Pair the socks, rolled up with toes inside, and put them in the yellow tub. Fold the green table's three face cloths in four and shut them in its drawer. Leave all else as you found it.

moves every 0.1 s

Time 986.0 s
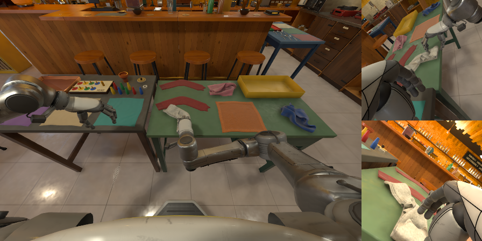C551 R502643354500589545499455589060t512513634i525589635m507589636r488590632e591609309 L414605333500600500413500450069t512492634i525406635m507407635r489406631e345557249 E500550

R501503496502501500500t499496500i500504500m500504500r500504500
R501503496503501500500t500499500i500501500m500501500r500501500
R501506495506500500500t499496500i500504500m500504500r500504500
R501509495510500500500t500499500i500501500m500501500r500501500e498505496
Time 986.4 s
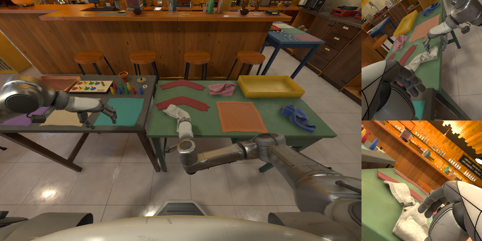C551 R502645352500586551500449586066t512510634i525592636m507593636r488593632e590611308 L414605333500600500413500450069t512492634i525406635m507407635r489406631e345557249 E500550

R501515495513500500500t499495500i500504500m500504500r500504500e496508494
R500519495515500501500t500498500i500501500m500501500r500501500e495511492
R500521495515500501500t499495500i500504500m500504500r500504500
R501521496514500500500t499495500i500505500m500505500r500505500
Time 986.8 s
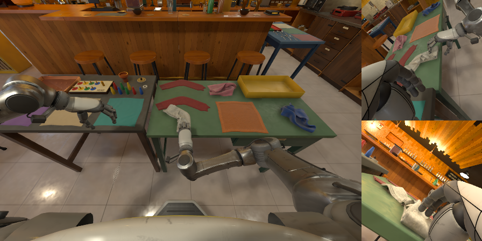C551 R502652352500574568500432574074t511506634i525596636m507596636r488596632e588616304 L414605333500600500413500450069t512492634i525406635m507407635r489406631e345557249 E500550

R501520497512499500500
R501519498510499500500t500499500i500501500m500502500r500502500
R501514496510500500500
R501510492512500500500m500499500r500499500
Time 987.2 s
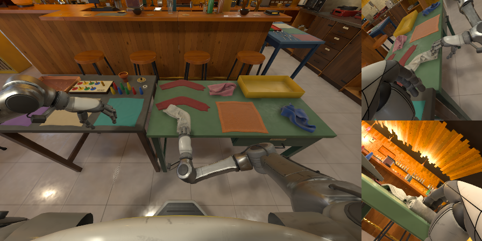C551 R502659351500562579500421562079t511503634i525599636m507599636r488600632e585620301 L414605333500600500413500450069t512492634i525406635m507407635r489406631e345557249 E500550

R501506490514500500500t500499500m499500500r500496500
R501504488515500500500t500504500i500497500m500499499r500494500e492516484
R500503488514500501500t500501500i500499500r501500500e494518479
R501502489512500500500t501503500i500496500m500496500r500499500e496517480
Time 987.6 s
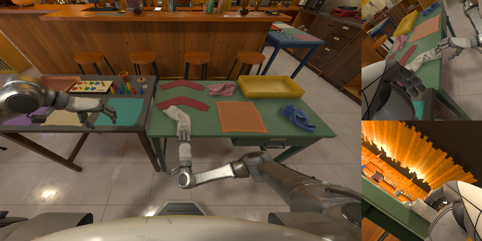C551 R502660347500545590500410545076t511505634i525598635m507598635r489597632e582626294 L414605333500600500413500450069t512492634i525406635m507407635r489406631e345557249 E500550

R501501492509500500500t500501500i500499500m500499500r500497500e497512485
R501501495506500500500t500506500i500496500m500498500r500495500e498508489
R501500497503500500500t500501500i500498500m500497500r500499500e498504494
Rt500502500i500498500m500498500r500498500
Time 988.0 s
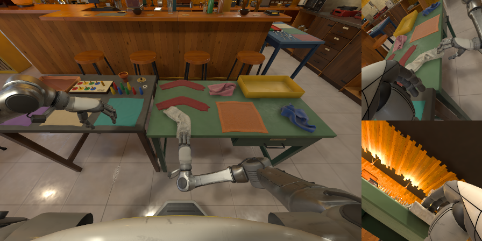C550 R502660345500538593500407538070t512508634i525595635m507595635r489594632e581630290 L414605333500600500413500450069t512492634i525406635m507407635r489406631e345557249 E500550

Rt500509500i499494500m500496500r500496500
Rt500501500i500499500m500499500r500499500
Rt500498500r500502500
hold
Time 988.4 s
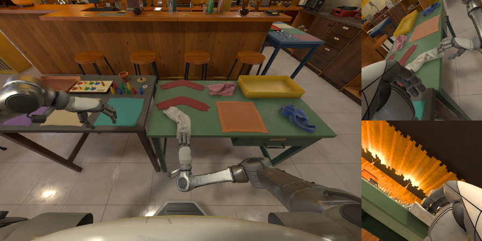C550 R502660345500538593500407538068t512510634i525594635m507594635r488593632e582630290 L414605333500600500413500450069t512492634i525406635m507407635r489406631e345557249 E500550

hold
hold
R501500500502500501500t500501500i500499500r500497500
R501500500504500501500t500506500i500496500m500498500r500495500e498504494
R501500500506500500500t500502500i500497500m500497500r500498500e497506492
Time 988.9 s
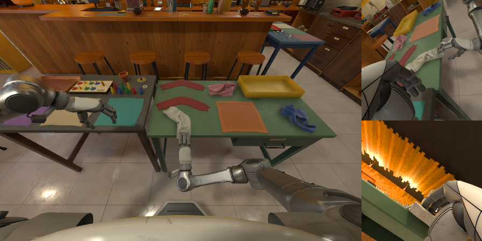C551 R502660345500534594500406534065t512512634i525593635m507593635r489591632e581631289 L414605333500600500413500450069t512492634i525406635m507407635r489406631e345557249 E500550

R501500500507500500500t500502500m500498500r500497500
R501500500509500500500t500506499i500495500m500497500r500495500e493505496
R501500500510500500500t500502500i500497500r500497500e492507492
R501499500511500500500t501504500i500495500m500495500r500496500e492508489
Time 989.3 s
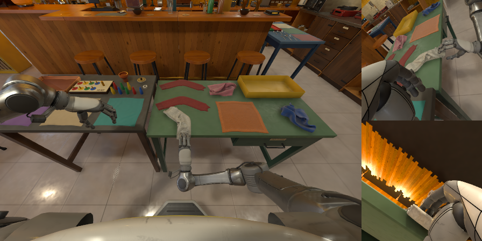C551 R502659346500522598500402522059t513515634i525589635m507590635r489588632e579633286 L414605333500600500413500450069t512492634i525406635m507407635r489406631e345557249 E500550

R501499500511500501500t501503500i500495500m500495500r500496500e492507489
R501499499508500501500i500495500m500495500r500495500
R501498499504500500500t501504500i500495500m500495500r500495499
R501496500503500500500i500495500m500495500r500495499e499501499
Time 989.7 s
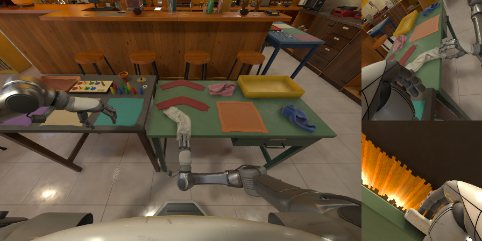C550 R502659346500512599500401512048t513519634i525583635m507584635r489582631e576635283 L414605333500600500413500450069t512492634i525406635m507407635r489406631e345557249 E500550

R501496500t501503500i500495500m500495500r500495500e499502496
R501496499502500500500t501504500i500495500m500495500r500496500e499501497
R501496499502500500500i500495500m500495500r500495500e499500500
R501496499503500500500t501504500i500495500m500495500r500496500
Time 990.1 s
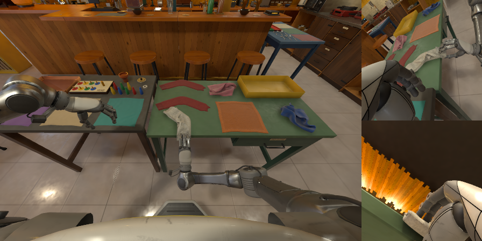C550 R502657346500509600500400509038t514523634i525577636m507578635r489576631e576636282 L414605333500600500413500450069t512492634i525406635m507407635r489406631e345557249 E500550

R501496499t501504500i500495500m500495500r500495500
R501496499i500494500m500495500r500495500
R500496499t501505500i500494500m500495500r500495500
R501496499i500494500m500495500r500496500
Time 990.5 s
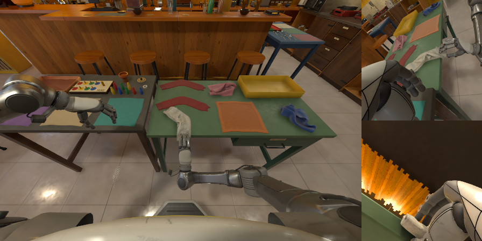C550 R502656346500508600500400508027t515528634i525570636m507572635r489570631e576635283 L414605333500600500413500450069t512492634i525406635m507407635r489406631e345557249 E500550

R501496499499500500500t501505500i500494500m500495500r500496500
R501497500i500495500m500495500r500496500
R501497499498500500500t501505501i500495500m500495500r500495500
R501496499i500495500m500494500r500495500
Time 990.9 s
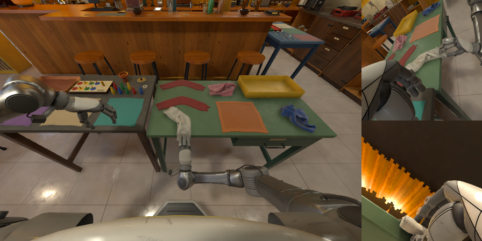C551 R502655346500510599500401510016t516533635i525565636m507566636r489565631e578635283 L414605333500600500413500450069t512492634i525406635m507407635r489406631e345557249 E500550

R501496499499500500500t501505500i500494500m500494500r500495500
R500497499499500500500t501507499r500496500
R500498499t501507499i499495499m500495499r500496500
R501498499499500500500i499493499m500493499r500495500
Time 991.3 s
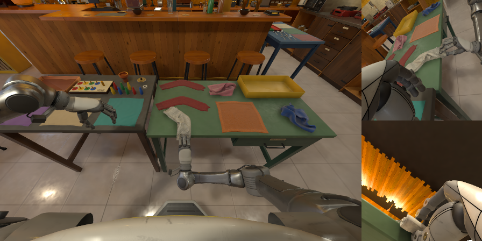C550 R502654346500511599500401511007t516538635i525561636m507561636r489560632e579635283 L414605333500600500413500450069t512492634i525406635m507407635r489406631e345557249 E500550

Rt501505500i499492499r500494500
Rt501506500i499491499m500493499r500494500
Rt501504499i499494498m499496498r500494499
Rt501512497i498490497m499493497
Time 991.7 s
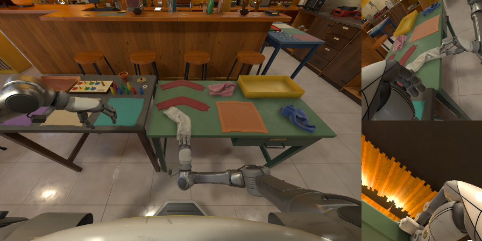C550 R502653346500512599500401512006t516536636i525557636m507559637r489554632e579635283 L414605333500600500413500450069t512492634i525406635m507407635r489406631e345557249 E500550

Rt502518494i498488496m499492496
Rt503521493i497487495m500491496
Rt502520493
Rt502520493
Rt502519494m499491496
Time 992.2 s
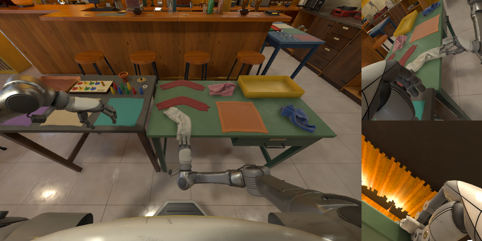C550 R502653346500511599500401511004t516538635i526558637m508559637r489553632e579635283 L414605334500600500413500450069t512492634i525406635m507407635r489406631e345557249 E500550

Rt502520493
R501499500497500500500t502522493i496485495
R501497500494500500500t503522492
R501494500491500501500t502522492i497485494
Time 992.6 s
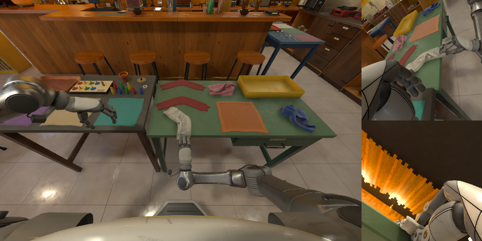C550 R502653346500517599500401517003t516538635i524557636m508558637r489553632e580634283 L414605333500600500413500450069t512492634i525406635m507407635r489406631e345557249 E500550

R501492500489500501500t503522492
R501490501486500500500t503522492
R501489501484500500500t503523492m498491496
R501489501483500500500t503524492e512496501
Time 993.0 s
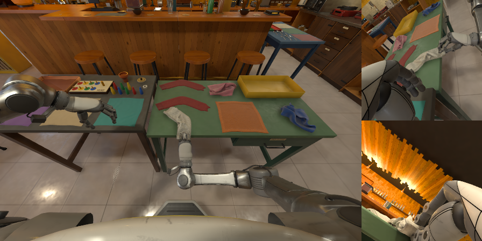C551 R502650346500537593500407537002t516537636i526554635m507557637r489552631e585633282 L414605333500600500413500450069t512492634i525406635m507407635r489406631e345557249 E500550

R501489501483499500500t503524492
R500489502484499500500t503524492
R500490502484500500500t503524492
R501490503483500500500t503524492m500492496
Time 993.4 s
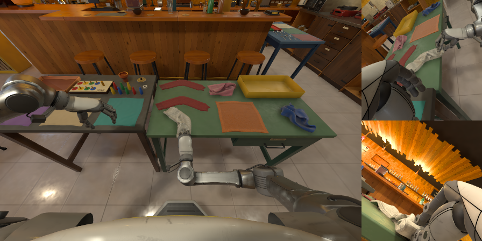C551 R502647347500558581500419558002t516536636i526553635m506557636r489552631e589632282 L414605333500600500413500450069t512492634i525406635m507407635r489406631e345557249 E500550

R501490504483500500500t503524492e502497504
R501491505484500500500t503525492e499496506
R501492505484500500500t503525492e497497507
R501493505483500500500t503525492e496497507
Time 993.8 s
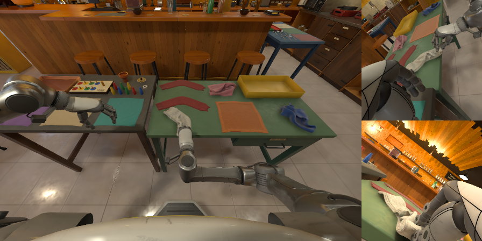C551 R502644349499576565500435576002t516536636i526553635m506556636r489552631e589631284 L414605333500600500413500450069t512492634i525406635m507407635r489406631e345557249 E500550

R501493506483500500500t503525492e494497509
R501493506483500500500t503525492e493496511
R501493507483500500500t503525492e492496512
R501494507483500500500t503525492e490495513
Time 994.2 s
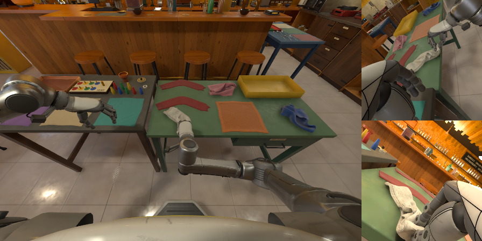C551 R502643351499590544499456590002t516536636i526553635m506556636r489552631e587630288 L414605333500600500413500450069t512492634i525406635m507407635r489406631e345557249 E500550

R500495507483500500500t503526492i497490496e490494514
R500495507483500500500t503526492m500492497
R501496508483501500500t503526492
R501496509483500500500t503526491
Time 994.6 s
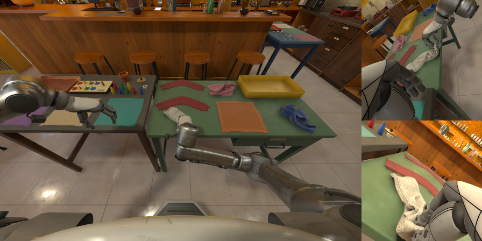C551 R502642354499598520500480598002t516536636i526552635m507556637r489552631e583627293 L414605333500600500413500450069t512492634i525406635m507407635r489406631e345557249 E500550

R501496509484500500500t503527491i496489496m499492496
R501497509484500500500t503527491
R501497509483500499500t503527491
R501498508483500500500t503526491e488489517
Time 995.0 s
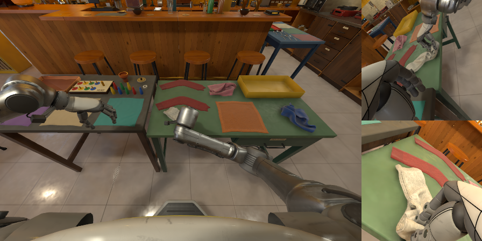C551 R502641357500600496499504600002t516536636i526554636m507556637r489552631e578624299 L414605333500600500413500450069t512492634i525406635m507407635r489406631e345557249 E500550

R501499509483500500500t503526491
R501500509483500500500t503526491
R501500509483500500500t503526491
R501501509484500500500t503526491
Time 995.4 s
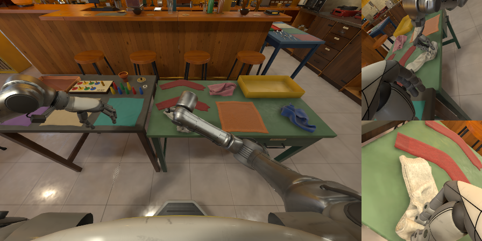C551 R502641360500596471499529596002t516536636i526554636m507555637r489552631e573620305 L414605333500600500413500450069t512492634i525406635m507407635r489406631e345557249 E500550

R500501509484500500500t503526491e491483518
R501502509483500500500t503526491e496477523
R502502509483500500500t503526491m499492496e499474524
R502503508483500500500t503526491e497474522
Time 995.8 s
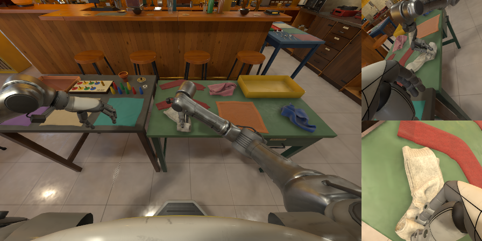C551 R502642362500586449499551586002t516536636i526554636m507555636r489552631e570612313 L414605333500600500413500450069t512492634i525406635m507407635r489406631e345557248 E500550

R501503508484500500500t503526491e495473521
R500504507484500500500t503526491e493474519
R501505507484500500500t503526491e491475518
R501505506485500501500t503526491e490476516
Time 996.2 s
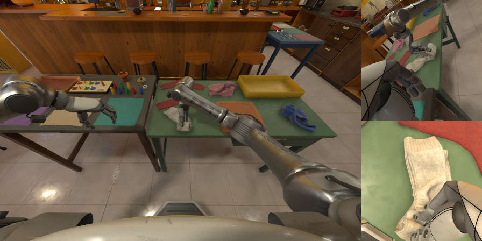C551 R502644365501571429499571571002t516536636i526554636m507555636r489552631e568601321 L414605333500600500413500450069t512492634i525406635m507407635r489406631e345557248 E500550

R501504505488500501500t503526491e490478514
R501503503491500500500t503526491e491482510
R501502501494501500500t503526491
R501501500497501500500t503526491
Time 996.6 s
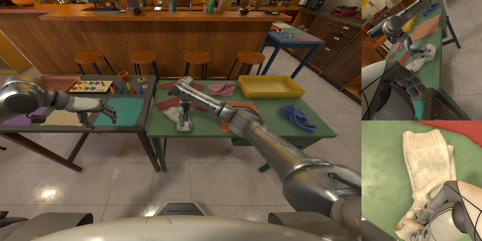C551 R502645366500561421499579561002t516536636i526554636m507555636r489552631e565595325 L414605333500600500413500450069t512492634i525406635m507407635r489406631e345557248 E500550

Rt503526491e497496502
Rt503526491
R501499499t503526491
Rt503526491
R501499499501500500500t503524492i497490496m499493497
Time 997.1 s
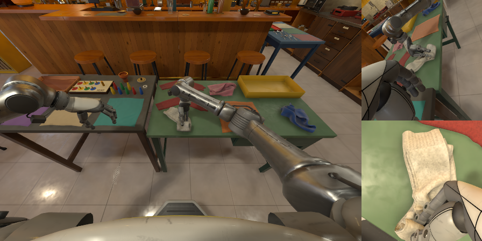C551 R502646366500561421500579561002t516536636i526554636m507555636r489552631e564594325 L414605333500600500413500450069t512492634i525406635m507407635r489406631e345557248 E500550

R501498499502500500500t502517495i498496498m499498498r500504500e503496502
R501498498504500500500t502510498i499502500m499501499r500506500e506496502
R501497498505500500500t501503498i500510501m499506499r500509500
R501497498507499500500t501507498i499502499m500502499r500504500
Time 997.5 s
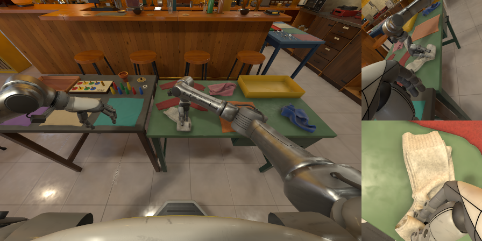C551 R502645366500565424500576565005t516538636i525559636m506559636r489558631e567593325 L414605333500600500413500450069t512492634i525406635m507407635r489406631e345557248 E500550

R501497498508500500500t501503498i499504498m500504499r500505500
R501498498509500500500t501504498i499500498m500501499r500501500
R501498498510500501500t500500498i500504498m500504499r500505500
R501498498511500501500t500500499i500503500r500503500
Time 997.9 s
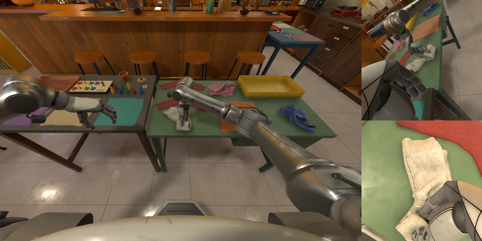C551 R502645366500574433499567574007t517540634i524563634m506562635r489562631e572595324 L414605333500600500413500450069t512492634i525406635m507407635r489406631e345557248 E500550

R502498499512500500500t499496499i500506500m500507500r500506500
R501498500512500500500t499495500i500506500m500506500
R500498501512500500500t499492500i500509500m500507500r500507500
R501498501511500500500t499494501m500504501r500504500
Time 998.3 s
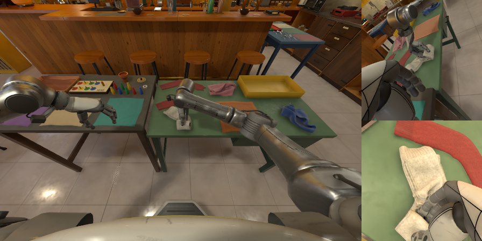C551 R502645367500585447499553585019t516534633i524570634m506569634r489569631e577597322 L414605333500600500413500450069t512492634i525406635m507407635r489406631e345557248 E500550

R501499500511500500500t499494501i500508501m500504501r500505500
R501499500512500501500t499495501i500507501m500504501r500504500
R501499501512500501500
R501499501512500500500t499497500i500505501m500504500r500504500
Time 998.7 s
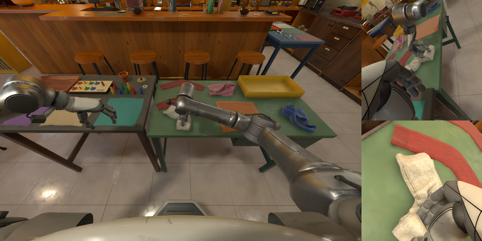C551 R502645368500592462499538592032t515528634i524578635m506574635r489574631e580599320 L414605333500600500413500450069t512492634i525406635m507407635r489406631e345557248 E500550

R501499500512500500500m500502500
R500499500512500500500t499497500i501504501m500503500r500503500
R501500500511500500500i501502500m500501500
R501499499511500500500t499496500i501503500m500503500r500503500e506503496
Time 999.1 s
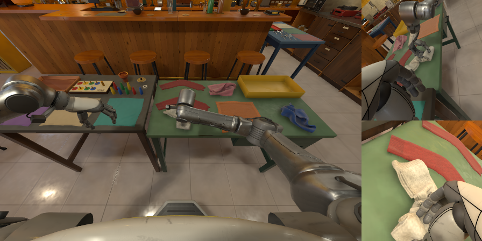C551 R502645369500598478499522598039t514525634i525581636m507578635r489578631e583601318 L414605333500600500413500450069t512492634i525406635m507407635r489406631e345557248 E500550

R501497498511500500500i500501500m500502500
R501492497511500501500t500497500i500502500m500503500r500503500
R501486497510500501500i500499500
R501483497510500500500t500497500i499500500m500503500r500503500
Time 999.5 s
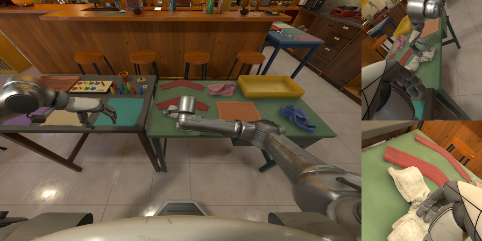C551 R502642369499600494499506600044t514521634i525583636m507581635r488581631e586602316 L414605333500600500413500450069t512492634i525406635m507407635r489406631e345557248 E500550

R501486497510500500500
R501491495510500500500t500497500i500501500m500502500r500502500
R501495493511500500500t500497500i500502500m500502500r500503500
R501497489512500500500m500502500e504505495
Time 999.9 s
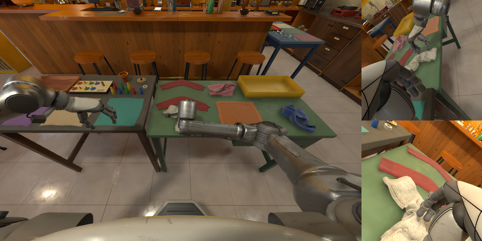C551 R502638368500600509499491600049t513518634i525583636m507583636r488584631e587604315 L414605333500600500413500450069t512492634i525406635m507407635r489406631e345557248 E500550

R501498486512500500500t499497500i500504500m500504500r500504500
R501498483511500500500t500498500i500502500m500502500r500502500
R501499481511500500500t499496500i500504500m500504500r500504500
R501500481511500500500t500498500i500502500m500501500r500501500
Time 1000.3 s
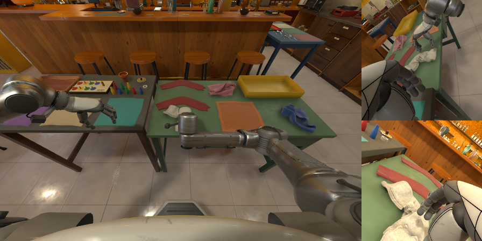C551 R502637363500597525499475597055t513515634i525586636m507587636r488588631e589607311 L414605333500600500413500450069t512492634i525406635m507407635r489406631e345557248 E500550

R501500482510500500500t499496500i500504500m500504500r500503500
R501501484508500500500t500498500i500502500m500502500
R500500488506500500500t500497500i500503500m500503500r500503500
R500500492e500501499
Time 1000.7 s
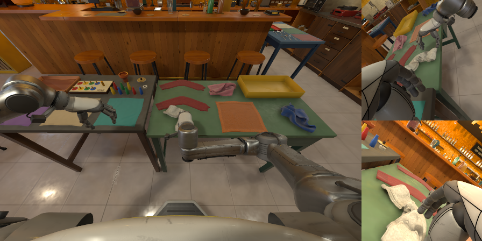C551 R502637357500593537499463593062t512512634i525590636m507590636r488590631e590611308 L414605333500600500413500450069t512492634i525406635m507407635r489406631e345557249 E500550

hold
hold
R501499499500500500500
hold
R501500499501500500500t500499500i500501500m500501500r500501500
